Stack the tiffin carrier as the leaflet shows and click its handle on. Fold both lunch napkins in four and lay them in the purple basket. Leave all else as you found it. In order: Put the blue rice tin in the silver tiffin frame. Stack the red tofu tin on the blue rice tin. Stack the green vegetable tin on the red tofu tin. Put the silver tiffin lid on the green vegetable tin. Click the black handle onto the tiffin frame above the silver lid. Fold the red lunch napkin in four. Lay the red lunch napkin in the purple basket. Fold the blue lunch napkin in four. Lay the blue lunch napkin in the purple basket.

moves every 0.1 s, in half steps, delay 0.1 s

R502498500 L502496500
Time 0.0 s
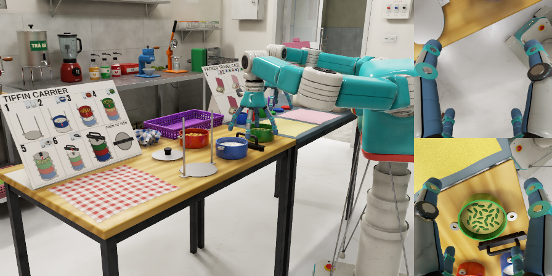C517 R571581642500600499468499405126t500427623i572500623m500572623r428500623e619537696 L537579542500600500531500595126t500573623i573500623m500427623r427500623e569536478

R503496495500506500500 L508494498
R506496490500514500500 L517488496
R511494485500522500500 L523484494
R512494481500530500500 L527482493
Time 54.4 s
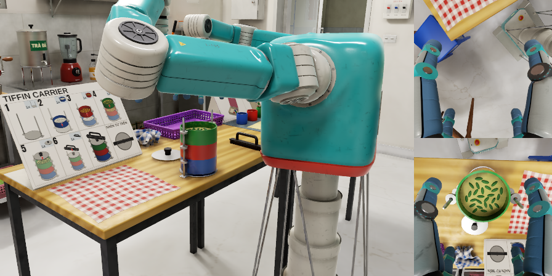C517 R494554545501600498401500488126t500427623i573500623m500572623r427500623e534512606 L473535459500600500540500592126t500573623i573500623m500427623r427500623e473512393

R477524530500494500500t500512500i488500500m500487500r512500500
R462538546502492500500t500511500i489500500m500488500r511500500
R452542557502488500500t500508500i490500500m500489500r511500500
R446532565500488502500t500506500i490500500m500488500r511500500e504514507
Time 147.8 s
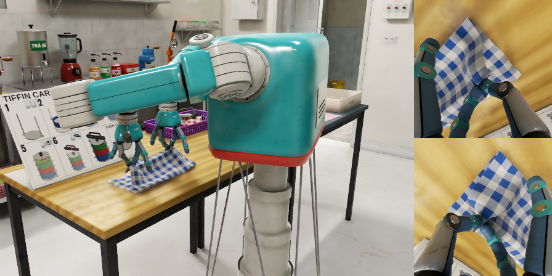C517 R467600556500600500443500418000t500491621i575500622m500504619r425500622e497522617 L441600518500600500443500418000t500503624i575500622m500491624r415500618e433540446

R467542525 L466542523
R474538519 L474538519
R481528515 L481530513
R490514509 L489514507
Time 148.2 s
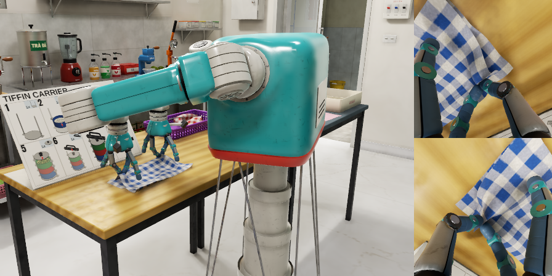C517 R459609561500600500443500418000t500491621i575500622m500504619r425500622e497529617 L433609524500600500443500418000t500503624i575500622m500491624r415500618e435545452

hold
L502498500
L502498500
hold
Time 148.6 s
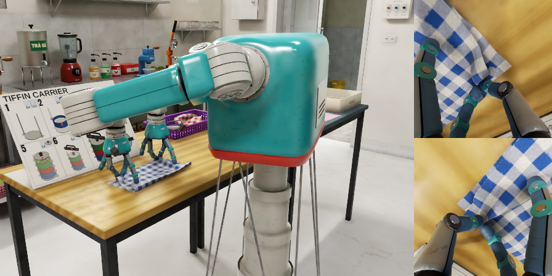C517 R457612563499600500443500418000t500491621i575500622m500504619r425500622e497530617 L431612525500600500443500418000t500503624i575500622m500491624r415500618e435546453

Lt500486491
Rt500502498i505500498m500497498r495500498 Lt500495495i506500497m500513491r497500498
Rt500490501i512500494m500513503r488500494 Lt500512499i512500494m500495497r496500497
Rt500481502i516500491m500524504r484500491 Lt500524500i519500488m500481499r491500493
Rt500481502m500525504 Lt500526501i515500489m500477501
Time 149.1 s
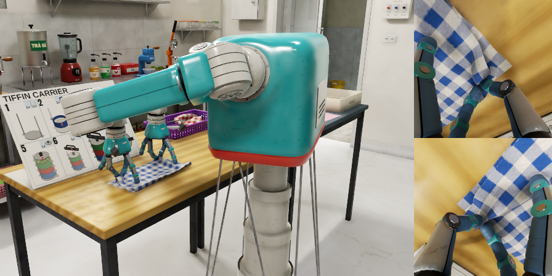C517 R458612563499600500443500418002t500490621i580500620m500505619r420500620e497530617 L431612525500600500443500418000t500505622i580500620m500492622r413500616e435546453

Ri509500493m500516502r491500493 Lt500516500i510500492m500482502r493500494
Ri506500495 Lt500506500m500492501r495500495
Ri505500496r495500496 Lr497500497
Lr498500498
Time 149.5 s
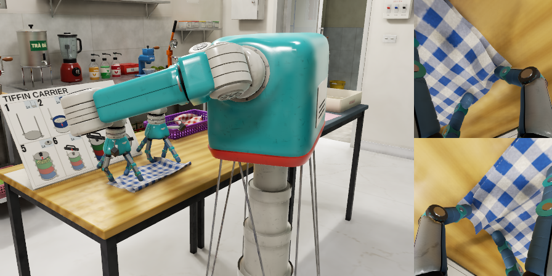C517 R458612563499600500443500418044t500471623i593500611m500528623r407500611e497530617 L431612525500600500443500418045t500529623i595500609m500471623r407500612e435546453

hold
R502496500 L501494498r496500496
R505488503 L499486494
R506474507 L493472489
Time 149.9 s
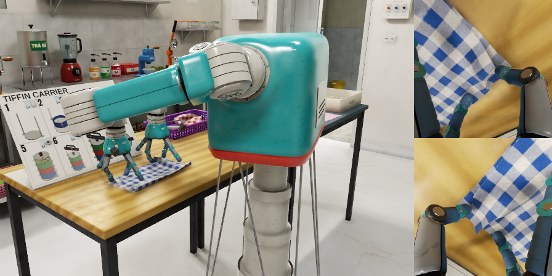C517 R458611563500600500443500418045t500471623i596500609m500529623r404500609e497530617 L431611524500600500443500418046t500530623i596500609m500471623r408500612e435546453

R501456498 L487452481
R495444481e492464492 L479434474
R492452451 L460430464
R489468422 L443432454
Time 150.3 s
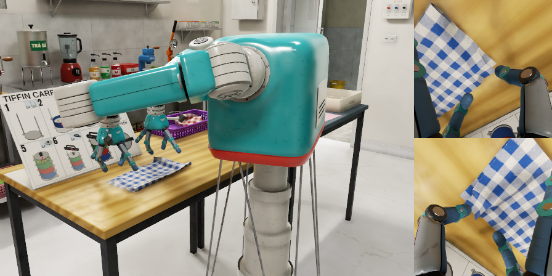C517 R457602561499600500443500418045t500471623i596500609m500529623r404500609e497525617 L427600520500600500443500418046t500530623i596500609m500471623r408500612e434540449

R490482408 L436436448498500500500
R494488409 L436440450
R496492425 L449452459
R497494447 L462464472
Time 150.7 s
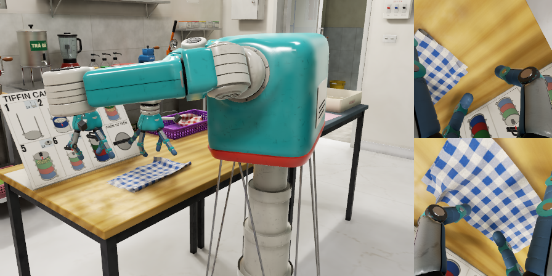C517 R456599541500600500443500418045t500471623i596500609m500529623r404500609e490524604 L414587509500600500443500418046t500530623i596500609m500471623r408500612e432532440

R499496471 L480480484
hold
hold
hold
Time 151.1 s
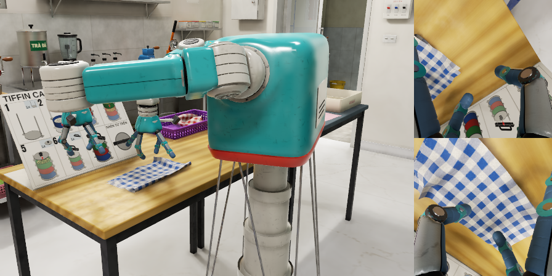C517 R455599536500600500443500418045t500471623i596500609m500529623r404500609e488525598 L410584506500600500443500418046t500530623i596500609m500471623r408500612e432529437

hold
R505520505500502500500e500506500
R509544510500504500500
R506556509500504500500
R505556505500504500500
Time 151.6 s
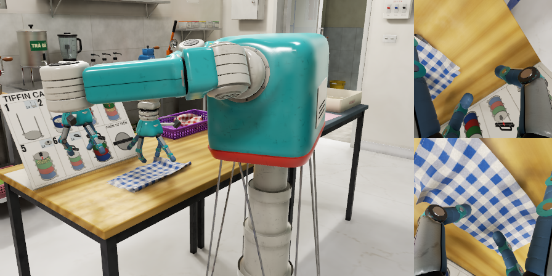C517 R456604537500600500442500419045t500471623i596500609m500529623r404500609e488527598 L410584507500600500443500418046t500530623i596500609m500471623r408500612e432529438

R505546503
R502532501
R500516500
hold
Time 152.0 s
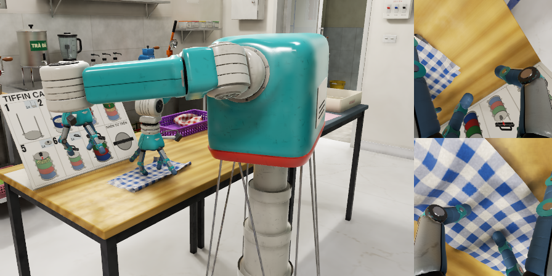C517 R456614538500600500440500420044t500471623i596500609m500528622r404500609e489533597 L410584507500600500443500418046t500530623i596500609m500471623r408500612e432529438

Rt500503499m500496499
Rt500509498i498500502m500489497r502500502
R502504501t500513496i495500504m500482494r505500504
Rt500512496i493500506m500484494r505500505
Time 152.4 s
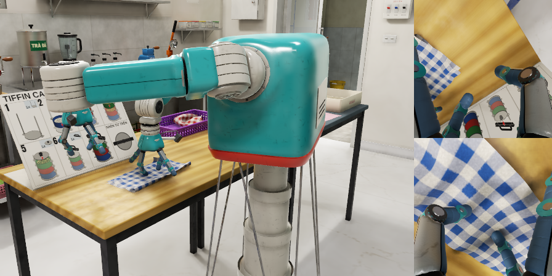C517 R456614538500600500440500420038t500473622i595500609m500525621r404500609e489534597 L410584507500600500443500418046t500530623i596500609m500471623r408500612e432529438

R502498500t500509497m500488495r505500504
Rt500506499i495500504m500493498r505500504 L502496500
Rt500505499i495500503m500495499r506500504
Rt500504500m500496500r504500503
